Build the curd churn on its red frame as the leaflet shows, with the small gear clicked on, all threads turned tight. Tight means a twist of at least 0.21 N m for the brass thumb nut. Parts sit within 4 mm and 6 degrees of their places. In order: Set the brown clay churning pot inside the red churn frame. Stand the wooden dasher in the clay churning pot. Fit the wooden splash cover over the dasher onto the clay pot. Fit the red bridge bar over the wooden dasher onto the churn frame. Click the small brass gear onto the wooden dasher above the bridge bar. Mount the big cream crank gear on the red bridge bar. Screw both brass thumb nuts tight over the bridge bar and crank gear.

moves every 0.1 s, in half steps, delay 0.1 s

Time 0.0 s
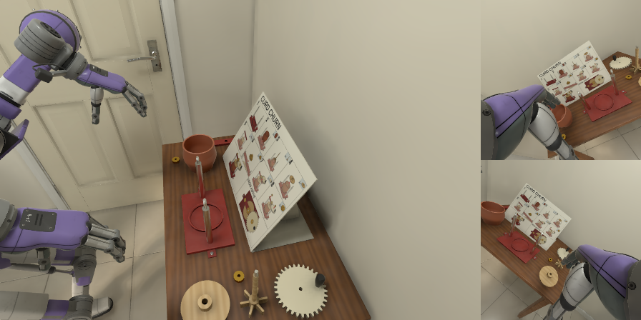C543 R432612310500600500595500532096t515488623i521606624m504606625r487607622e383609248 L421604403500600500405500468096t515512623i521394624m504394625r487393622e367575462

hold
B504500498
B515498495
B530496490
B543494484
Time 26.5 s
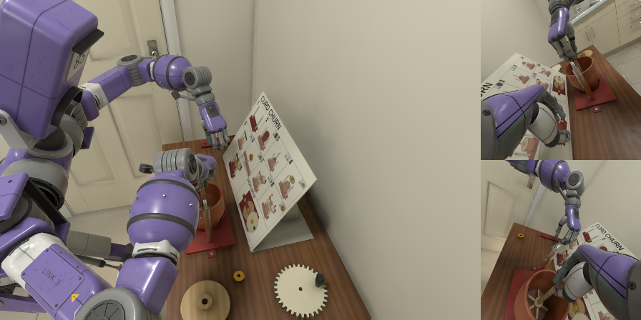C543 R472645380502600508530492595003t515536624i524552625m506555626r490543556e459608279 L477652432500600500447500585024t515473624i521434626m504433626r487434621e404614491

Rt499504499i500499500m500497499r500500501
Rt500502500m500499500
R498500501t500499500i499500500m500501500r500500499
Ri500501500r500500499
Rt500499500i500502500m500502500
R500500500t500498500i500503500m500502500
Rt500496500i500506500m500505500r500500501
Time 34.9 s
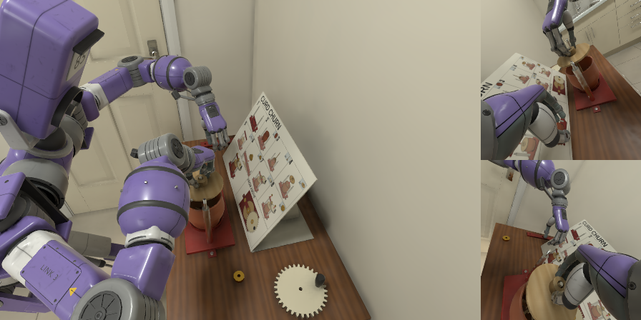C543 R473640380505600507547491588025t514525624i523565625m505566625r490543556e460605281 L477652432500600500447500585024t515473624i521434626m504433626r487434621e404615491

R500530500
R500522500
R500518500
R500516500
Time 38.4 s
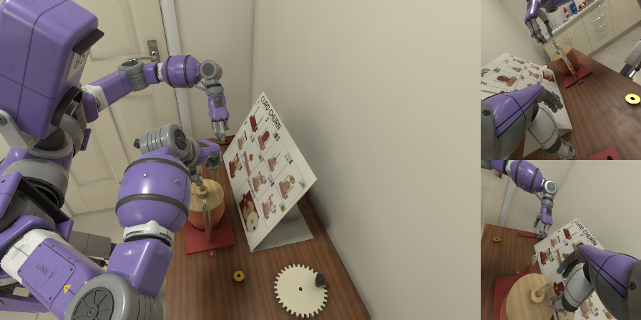C543 R480632377505600505556493582045t515516624i523577625m506577625r490540566e459601281 L479662464500600499475501597072t515497624i523409625m506409625r490460566e404620491

R578504450499538503500 L531540572502510499500
R572510446498538501500 L532536544503500501500
R568516439498538501500 L524522521
R562522435499538503500
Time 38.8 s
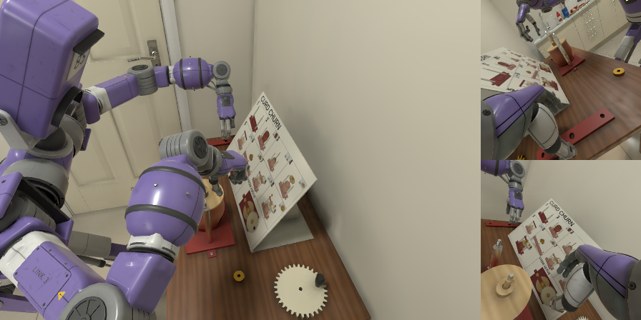C543 R494633367504600503574495567045t515516624i523577625m506577625r490540566e457602278 L484669475499600499479501598072t515497624i523410625m506409625r490460566e411621487

R560528429499538503500e482506477
R563534424497538503500
R570538426497534503500 L502500499
R575542428499532503500
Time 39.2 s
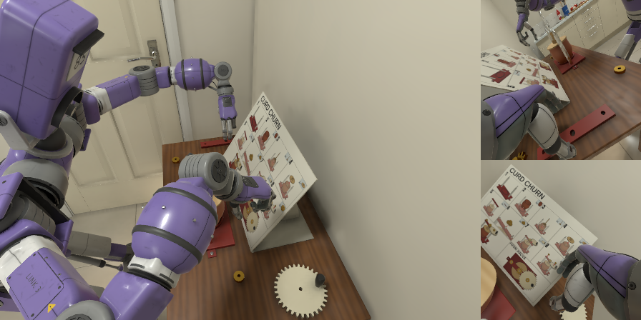C543 R508640352502600501590498543045t515516624i523577625m506577625r490540566e454605273 L485669475499600500479500598072t515497624i523410625m506409625r490460566e413622487

R580542437498526501500
R586546441499522503500
R591550450499516503500
R593552456499510503500e524514528
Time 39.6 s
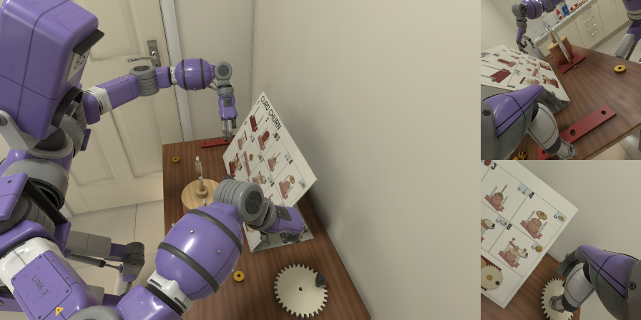C543 R525649338499600500597501526045t515516624i523577625m506577625r490540566e454609273 L485670475499600500479500598072t515497624i523410625m506409625r490460566e413622486

R593554462e526512533
R590556467500502500500
R573550473500502500500
R555540481498502501500
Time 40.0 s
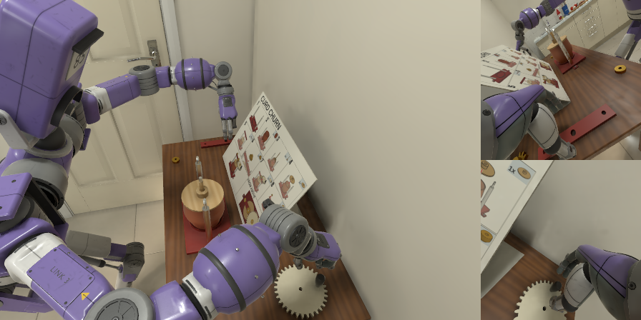C543 R544661330497600500597503522045t515516624i523577625m506577625r490540566e460612280 L485670475499600500479500598072t515497624i523410625m506409625r490460566e413621486

R531520492
R510508499
hold
hold
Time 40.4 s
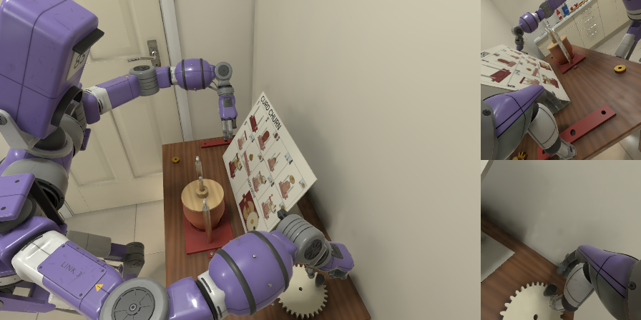C543 R550665328496600499598504522045t515516624i523577625m506577625r490540566e463615285 L485670475499600500479500598072t515497624i523410625m506409625r490460566e413621486

hold
hold
R501498502
hold
hold
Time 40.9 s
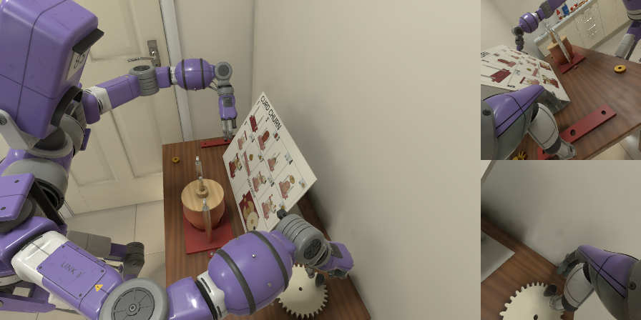C543 R550665328497600499598503522045t515516624i523577625m506577625r490540566e463615285 L485670475499600500479500598072t515497624i523410625m506409625r490460566e413621486

hold
L500520500t500495500i500506500m500505500
L501540502499498498500t500489500i500512500m500510500
L501550502t500488500i500513500m500512500
L500546500t500489500i500512500m500512500
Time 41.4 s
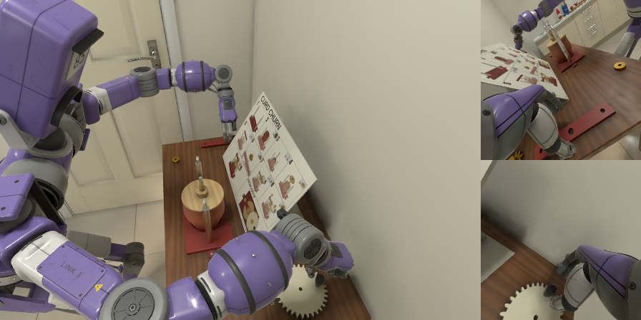C543 R550665328497600499598503522045t515516624i523577625m506577625r490540566e463615285 L485674475500600500478500598062t515492624i523415625m506414625r490460566e413623486

L499536498t500490500i500512500m500512500
L500524500t500491500i500511500m500512500
Lt500491500i500511500m500512500
Lt500490500i500504500m500505500
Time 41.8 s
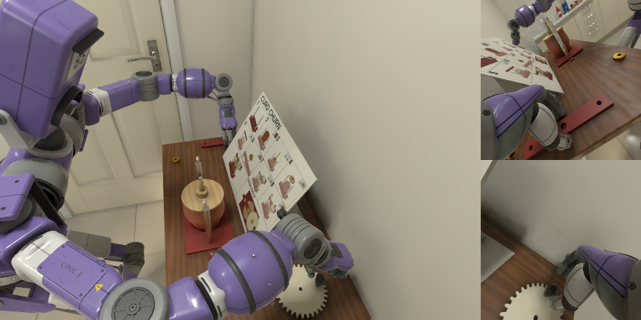C543 R550665328497600499598503522045t515516624i523577625m506577625r490540566e463615285 L485681475500600500478500598033t515479624i523431625m506430625r490460566e413627486

Lt500494500i500499500
Lt501492498i499504499m500503498r500500499
L500502500t501484495i499510497m500509496r500500497
Lt502477492i498514496m500513495
L500496500r500500497
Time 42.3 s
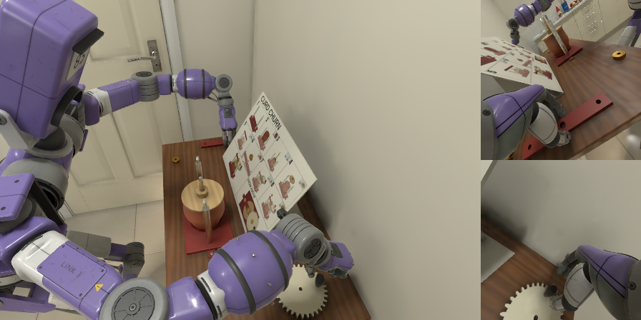C543 R550665328497600499598503522045t515516624i523577625m506577625r490540566e463615285 L485682475500600500478500598025t515475624i523434625m506434625r490460565e413627486

L500470500t502475492i498514496m499513495r500500497
L497438497500498500500r500500497
L486412484500490500500i499514496r500500497e467464522
L476402468500480500500e451458529
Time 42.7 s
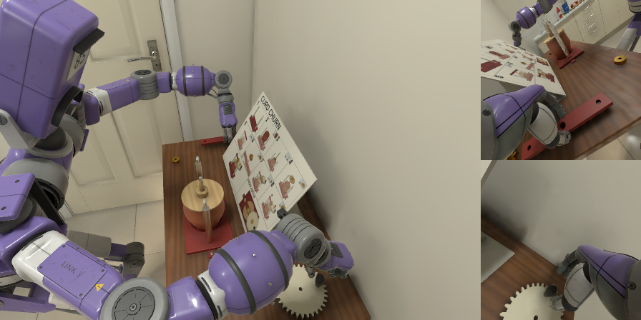C543 R550665328497600499598503522045t515516624i523577625m506577625r490540566e463615285 L485676475500600500477500597024t515475624i523435625m506435625r490460561e412625486

L476408447500460500500r500499497e434464531
L483418425498440501500e433468527
L494432413498426501500
L504442406498420501500r500499498
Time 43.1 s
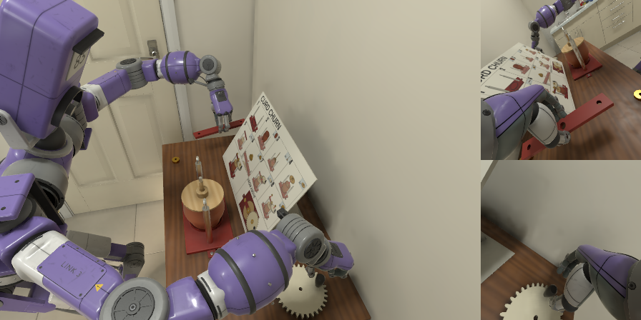C543 R550664328497600499598503522045t515516624i523577625m506577625r490540566e463615285 L481657465500600501452499587024t515475624i524436625m506435625r490459558e400617492

L510448404497420499500
L511450401497422499500
L508452400497428499500m500512496r499498499
L503452398498436501500e569462472
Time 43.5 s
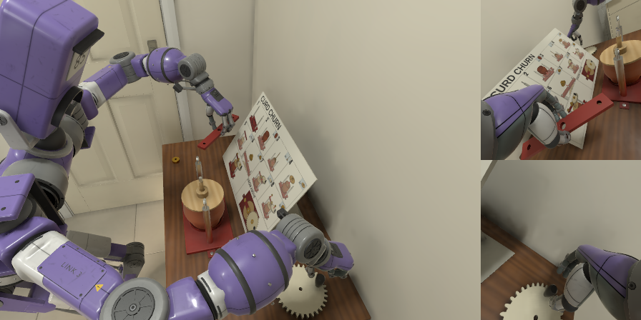C543 R550665328497600499598503522045t515516624i523577625m506577625r490540566e463615285 L482645444500600501411500546024t515475624i524436625m506435625r490458556e398612493

L495452398499446498500e576454462
L490450396499458498500e581452452
L488454396498470501500e580452443
L488458396498480501500
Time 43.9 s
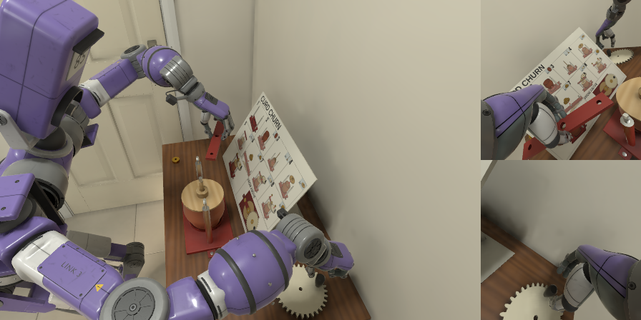C543 R550664328497600499598503522045t515516624i523577625m506577625r490540566e463615285 L481634420501600500400501505024t515475624i524436625m506435625r489456555e418600482

L489462394500486500500
L493466391500488500500
R500500500 L487480393500484500500e566456408
L477496396500478500500e558458402
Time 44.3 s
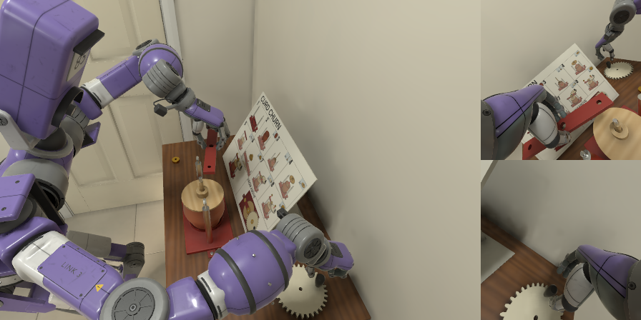C543 R550664328497600499598503522045t515516624i523577625m506577625r490540566e463615285 L479626397501600500400501494024t515475624i524436625m506435625r489456555e434591464

L473508414500478500500e544470413
L473514438500480500500
L483510470500488500500
hold
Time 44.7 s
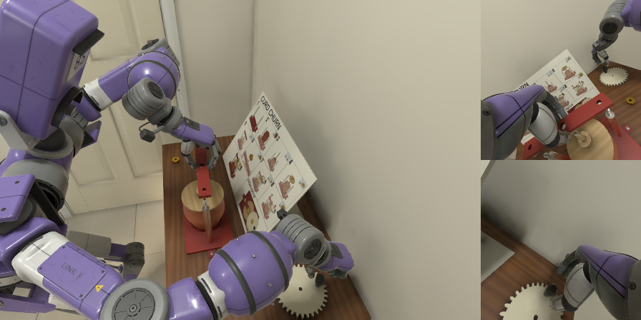C543 R550665328497600499598503522045t515516624i523577625m506577625r490540566e463615285 L474628381501600501402501480024t515475624i524436625m506435625r489456555e440587451

hold
L500498500498500501500
hold
L500500500
